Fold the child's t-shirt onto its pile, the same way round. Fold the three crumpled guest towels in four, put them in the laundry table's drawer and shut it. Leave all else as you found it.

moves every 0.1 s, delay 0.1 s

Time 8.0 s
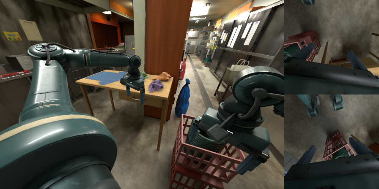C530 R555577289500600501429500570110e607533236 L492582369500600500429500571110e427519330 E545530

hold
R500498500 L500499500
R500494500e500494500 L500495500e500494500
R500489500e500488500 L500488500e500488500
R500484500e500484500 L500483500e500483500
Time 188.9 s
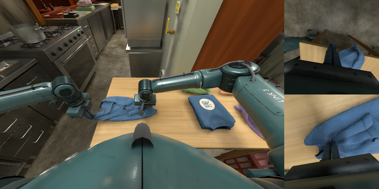C549 R506628330500598521400500500004e577552308 L432618310500600500500500600003e375553263 E500549

R500500500 L490504517
R500500499 L491506516
R500499499 L492508514
L494509513
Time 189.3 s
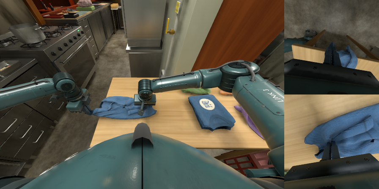C549 R506628330500598521400500500004e577552308 L428620317500600500500500600003e376554265 E500549

R499500501 L494509511
R497500501 L492505506
R495500500 L490502502
R493500499501500499500 L488500501
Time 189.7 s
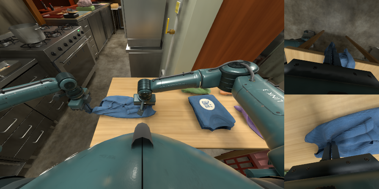C549 R505628330500598521400500500004e576552308 L424623321500600500500500600003e376555265 E500549

R492500500502500499500 L486500501
R491500500502500500500 L485501501
R490500500502500500500 L485501500
R489500501502500500500 L484501500
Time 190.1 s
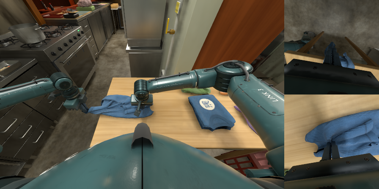C549 R501628330500597523400500500004e572553309 L418624321500600500500500600003e374554262 E500549

R488500500502500500500 L483502501
R488500500503500500500 L484502501
R487500500503500500500 L485502501
R487500500503500500500 L485502501
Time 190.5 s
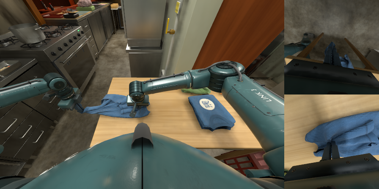C549 R496628330500596527400500500004e566554310 L411624321500600500500500600003e373553259 E500549

R486500500 L486503501
R487500501502500500500 L487503501
R487500501503500500500e486497501 L489503501
R486500500503500500500 L490505501
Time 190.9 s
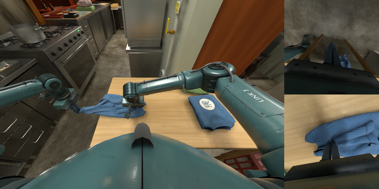C549 R490628330500595530400500500004e560554310 L405625322500600500500500600003e372552257 E500549

R486500500503500500500 L490507501
R486500499503500500500 L491509501
R487500500503500500500 L492511501e500499501
R487500500502500500500 L493513501
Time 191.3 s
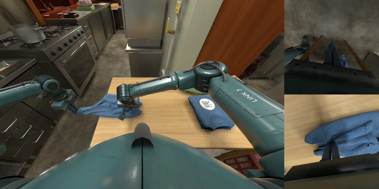C549 R483627330500594534400500500004e554554310 L401629322500600500500500600003e372552257 E500549

R487500500502500500500 L494513502
R487500500503500500500 L495515501
R488500500 L495516501
R489500500502500500500 L496516500
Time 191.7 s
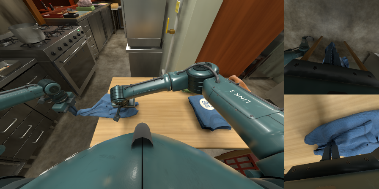C549 R478627330500593538400500500004e549555309 L399635323500600500500500600003e373554258 E500549

R489500500502500500500 L497516501
R490501500502500500500 L498515501
R491501500502500500500 L498514500
R492500500 L499512500
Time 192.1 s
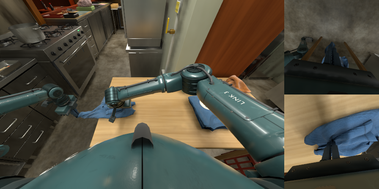C549 R473627330500592540400501500004e544555308 L397642323500600500500500600003e374556259 E500549

R493500500501500500500 L499511500
hold
L500502501
hold
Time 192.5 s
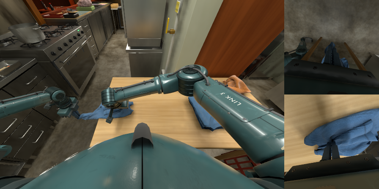C549 R471627330500591541400501500004e543556308 L397645323500600500500500600003e374557260 E500549

hold
hold
hold
hold
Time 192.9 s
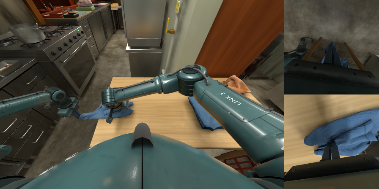C549 R471627330500591541400501500004e543556308 L397645323500600500500500600003e374557260 E500549

hold
hold
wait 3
L503504500
L506509500
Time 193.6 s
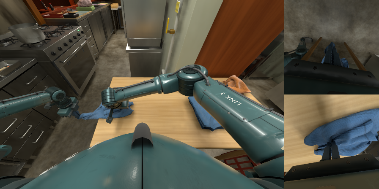C549 R471627330500591541400501500004e543556308 L397646323500600500500500600003e375558260 E500549

L508512500
L509513499
L508512500
L506510500500499499510
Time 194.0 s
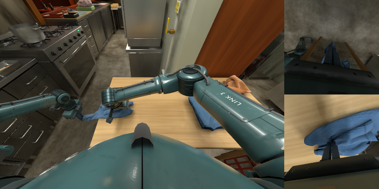C549 R471627330500591541400501500004e543556308 L401651323500600500500500600003e376560262 E500549

L504506500500499499509
hold
hold
L500499500500501500516
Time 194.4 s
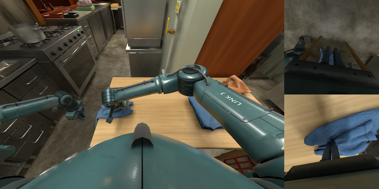C549 R471627330500591541400501500004e543556308 L402653323501600500499500600012e377561263 E500549

hold
hold
hold
L500500500500500500512
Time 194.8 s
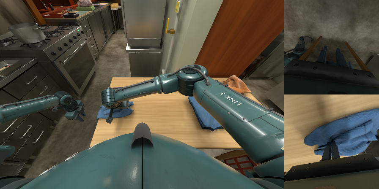C549 R471627330500591541400501500004e543556308 L402653323501600500500500600028e377561263 E500549

hold
hold
hold
hold
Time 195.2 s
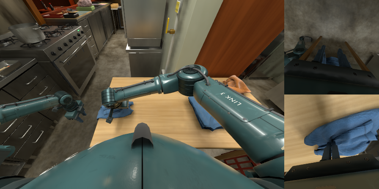C549 R471627330500591541400501500004e543556308 L402653323501600500500500600040e377561263 E500549

L499496501500499499500
L498492501500499497507
L498488502500500495500
L498487502500501494507
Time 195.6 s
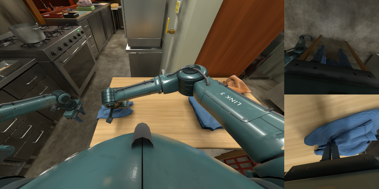C549 R471627330500591541400501500004e543556308 L401649324505600500499500600047e376560262 E500549

L497485502500500494500
L497484502500500493506
L497483502500500493500
L497482503500500493505
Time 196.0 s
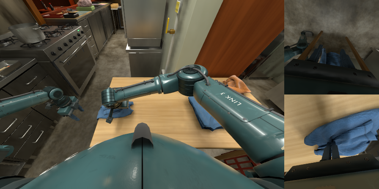C549 R471627330500591541400501500004e543556308 L400642324515599500500500600058e374557259 E500549

L497482503500500492500
L497482502500500492506
L497482502500500492500
L497482502500500492504
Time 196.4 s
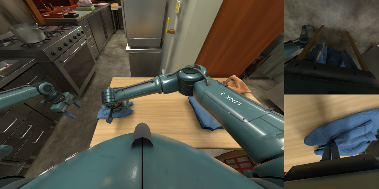C549 R471627330500591541400501500004e543556308 L399634326527596500500500600069e373555256 E500549

L497482502500500493500
L497483502500500493505
L497485503500500494500
L498487502500500494500e499494500
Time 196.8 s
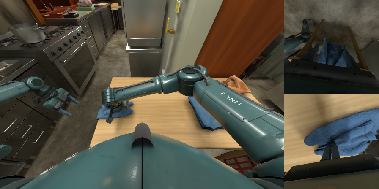C549 R471627330500591541400501500004e543556308 L397627326537593500500500600078e372553255 E500549

L498488502500500495500
L498490501499500496500
L499495501
L500499501500500499503
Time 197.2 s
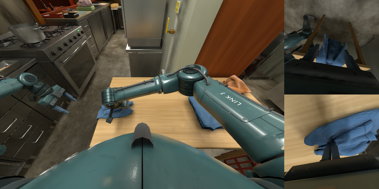C549 R471627330500591541400501500004e543556308 L397622327542591500500500600078e372552255 E500549

L500500500
hold
hold
hold
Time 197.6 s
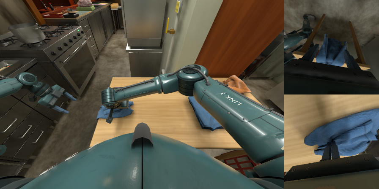C549 R471627330500591541400501500004e543556308 L397622327543590500500500600081e372552255 E500549

R503500500 L501498500500500501500
R506500500 L501495501500500502497
R508500500e507495502 L502493501500500502500
R509501501499500500500 L502492501500500502500
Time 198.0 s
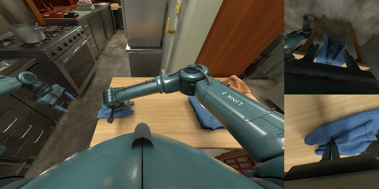C549 R473627330500591542400500500004e545555308 L397621327541591500500500600078e372551255 E500549

R510500501 L502492501500500502500
R511500500499500500500 L503491502500500502497
R512500500 L503491502500500502500
R512500500499500500500 L503491501500500503500
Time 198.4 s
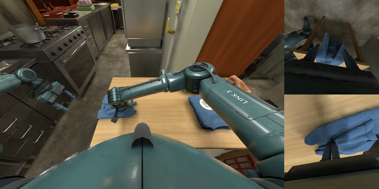C549 R478627330500592540400500499004e549554309 L398617328538593500499500600075e372550255 E500549

R512500500 L504490501500500503500
R512500500499501500500 L504490502500500503496
R513500500498501499500 L504491501500500503500
R514500500 L505490501500500503497
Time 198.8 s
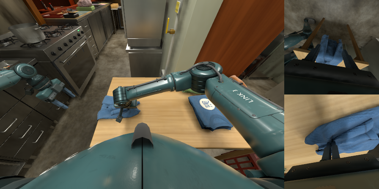C549 R483627330500592538400500500004e555554310 L400613328533594500499500600071e372549255 E500549

R515500500499500500500 L505490501500500503500
R515500500499500500500 L505490501500500503500
R515500501498500500500e512494501 L505490502500500503500
R515500500e515496500 L506491502500500503496
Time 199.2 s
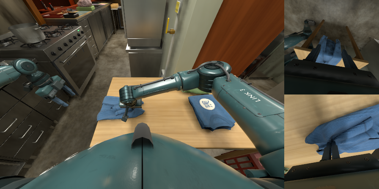C549 R490627330500593537400500500004e561553310 L402608329529596500499500600068e372548256 E500549

R515500499499500500500e514497500 L507492501500500504500
R516500500499500500500e516498499 L507491501500501504497
R517500500498500500500e516497499 L506492501500501503500
R516500500498500500500e515496499 L507492500500500503500
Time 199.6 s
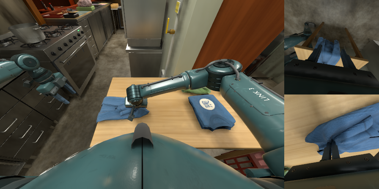C549 R497627330500594535400500500004e568552310 L405605330523597500500500600061e372548257 E500549

R516500500e516500498 L508494500500500503500
R517499500499500499500e514498498 L508493500500500503496
R517500500498501500500 L508494500500500503500
R516500500498500500500 L508495500500500503500
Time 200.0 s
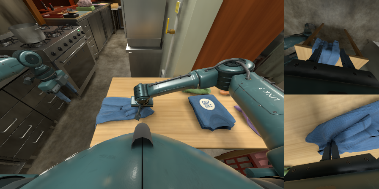C549 R504627330500595533400500500004e575551309 L409602330519598500500500600057e373547259 E500549

R516500500498500500500 L509495500
R517500500 L509494500500500502497
R517500500499500500500 L510494500500500503500
R516500500498500500500 L511494500500500503500
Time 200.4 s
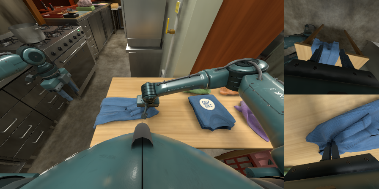C549 R511627330500595531400500500004e582550307 L413599330515599500500500600054e374547261 E500549

R516500500 L511495500500500502500
R516500500499500500500 L510495500500500502497
R516500500498500499500 L510495500500500502500
R516500500 L511495500500500502500
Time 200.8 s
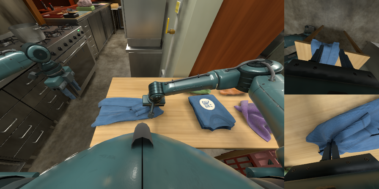C549 R518627330500596528400500500004e589549305 L417597329511599500500500600051e375547264 E500549

R516500500499500500500e513494495 L512496500500500502500
R515499500499501500500 L512496500500500502496
R515499500498500500500 L511497500500500502500
R515500500498500500500 L511497500500500502500
